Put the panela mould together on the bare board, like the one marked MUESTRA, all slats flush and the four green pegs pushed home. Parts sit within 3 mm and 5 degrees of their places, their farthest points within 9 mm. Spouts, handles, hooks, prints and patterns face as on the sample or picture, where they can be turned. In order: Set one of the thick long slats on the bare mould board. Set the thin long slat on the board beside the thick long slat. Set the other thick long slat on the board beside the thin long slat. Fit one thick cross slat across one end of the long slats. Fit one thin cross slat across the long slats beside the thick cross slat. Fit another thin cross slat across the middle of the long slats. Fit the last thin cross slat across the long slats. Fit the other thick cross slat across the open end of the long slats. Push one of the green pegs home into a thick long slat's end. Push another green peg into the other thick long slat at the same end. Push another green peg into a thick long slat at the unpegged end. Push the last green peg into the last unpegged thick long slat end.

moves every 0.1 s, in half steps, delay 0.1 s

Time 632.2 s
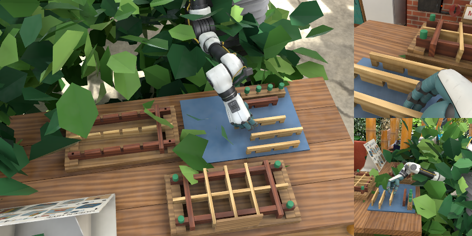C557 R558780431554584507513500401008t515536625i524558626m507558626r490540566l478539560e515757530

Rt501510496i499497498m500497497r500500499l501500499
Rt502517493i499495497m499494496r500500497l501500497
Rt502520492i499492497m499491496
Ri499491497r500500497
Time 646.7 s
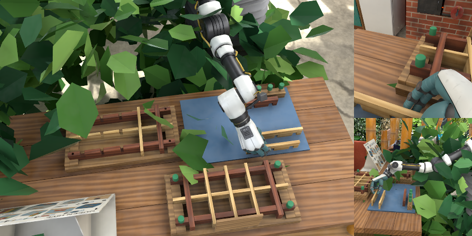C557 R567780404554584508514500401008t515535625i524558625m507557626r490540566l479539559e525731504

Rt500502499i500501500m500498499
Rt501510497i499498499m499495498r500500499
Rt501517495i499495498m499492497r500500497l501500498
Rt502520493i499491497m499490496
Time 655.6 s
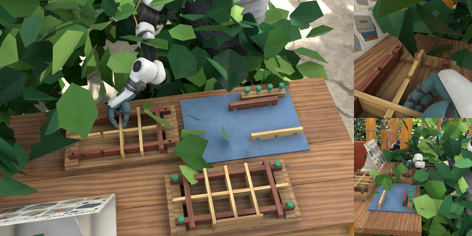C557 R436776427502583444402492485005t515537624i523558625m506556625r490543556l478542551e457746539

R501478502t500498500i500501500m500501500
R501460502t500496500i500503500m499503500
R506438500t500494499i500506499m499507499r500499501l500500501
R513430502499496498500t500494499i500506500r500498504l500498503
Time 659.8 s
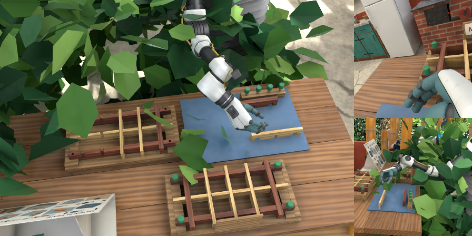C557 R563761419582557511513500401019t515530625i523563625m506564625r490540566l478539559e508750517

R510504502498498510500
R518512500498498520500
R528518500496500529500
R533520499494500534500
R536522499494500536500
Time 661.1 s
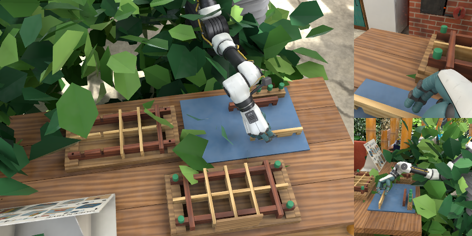C557 R572779418554584507514500401019t515530625i523563625m506564625r490540566l478539559e526746517

hold
hold
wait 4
R503494503
hold
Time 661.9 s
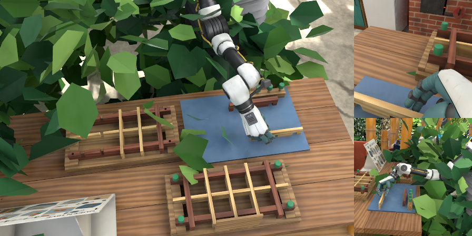C557 R572780418554584507514500401019t515530625i523563625m506564625r490540566l478539559e526746518

hold
hold
Rt500506500i500495500m500495500
hold
Ri500495500m500495500
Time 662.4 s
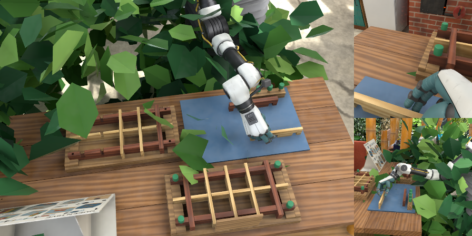C557 R572780418554584507514500401012t515534625i523560625m506560625r490540566l478539559e526746518

Rt500505500i500495500m500495500
Rt500505500i500495500m500495500
Rt500502499i500499499m500499499
Rt501509497i499497498m500497498r500500499l501500499
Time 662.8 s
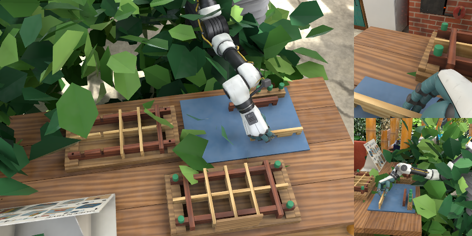C557 R572780418554584507514500401007t515535625i524557626m507557626r490540566l478539559e526746518

Rt501516493i499494497m499494496r500500497l501500497
Rt502519492i498491497m499492496
Rt502518493r500500497
R500486503i498490497m500491496r500500497l501501497
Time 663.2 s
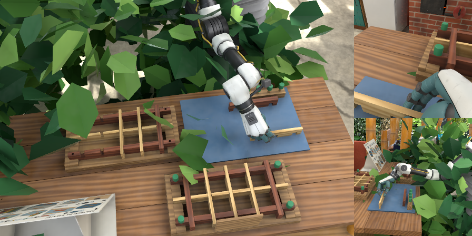C557 R572780418554584507514500401005t515538624i523558625m506558625r490540563l479539557e527746518

R500470503
R501448502r500500497
R501432502r500500497l500500498
R498424501
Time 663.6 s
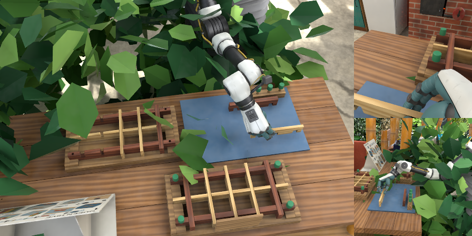C557 R572772418554584507513500401005t516537624i523557626m507557625r491540560l479540554e527745517

R491424505501502502500
R465438506503510500500t501517494r499501498l500501498
R430460507502520499500
R400484508503528497500
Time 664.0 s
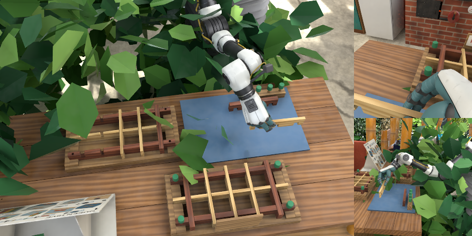C557 R565760418554584504507501400005t515537624i523557626m507557625r490541557l479540552e524746516

R386492510503534497500
R383494510503536497500r500502499l500501499
R381496511503536497500
R383496510503534497500
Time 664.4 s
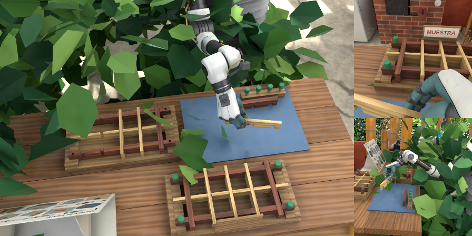C557 R542760420556583493483503402005t515537624i523557626m507557625r490542556l478541551e509752521

R383496510503534497500
R383496510502534499500
R381496508503536500500
R383494510504536499500
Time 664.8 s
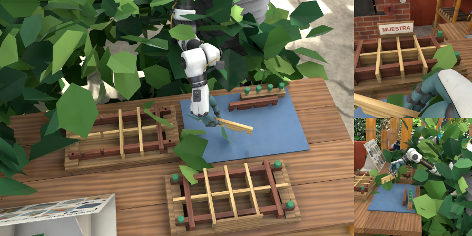C557 R518760421554582481460505409005t515537624i523557626m507557625r490542556l478542551e491754525

R384494509503536497500
R384496509503534497500
R383496510503534497500
R383494510503536497500
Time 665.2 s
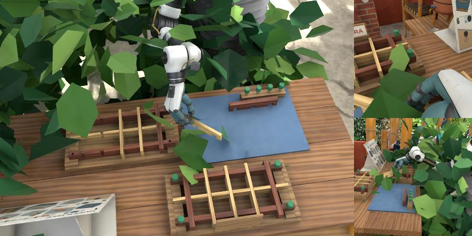C557 R495759422549582470439508421005t515537624i523557626m507557625r490542556l478542551e472750530

R383494510503536497500
R381494508503536500500
R381494508503536500500
R384496509503536497500
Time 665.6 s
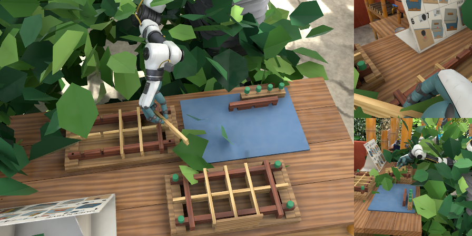C557 R471759423542582461422510438005t515537624i523557626m507557625r490542556l478542551e455741534

R384494509503536497500
R384496509503534497500
R384494509503536500500
R387494509503534500500
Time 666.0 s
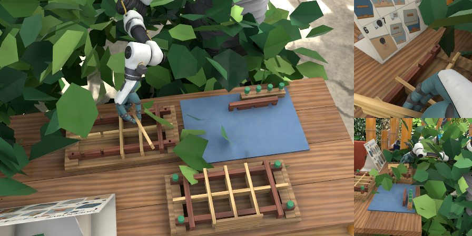C557 R447759424533582453410513459005t515537624i523557626m507557625r490542556l478542551e443730537

R390494509503534497500
R400494508503530497500
R414496507502528499500
R436494504501520502500
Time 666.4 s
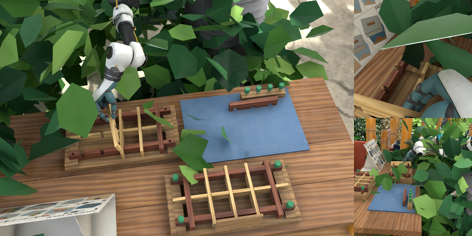C557 R426758425524582449403515479005t515537624i523557626m507557625r490542556l478542551e439723537

R457496505501514502500
R474494503500510500500
R490496503
hold
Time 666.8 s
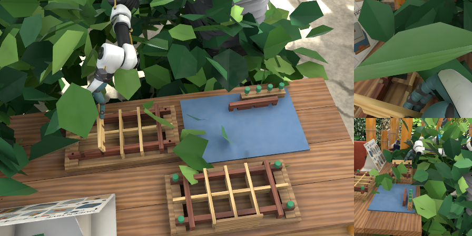C557 R419758425520583447402515487005t515537624i523557626m507557625r490542556l478542551e439723536

hold
R503496503
hold
R503500503
R503506503498500501500
R504510505497502503500
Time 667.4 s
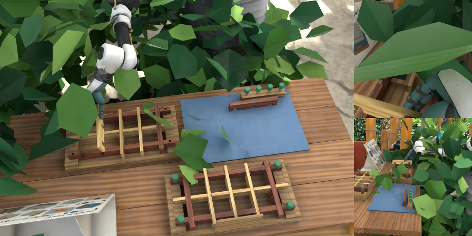C557 R419759425520583447402515487005t515537624i523557626m507557625r490542556l478542551e440723536

R505510503495502504500
R505508503
R504508502497502503500
R503508503497502503500
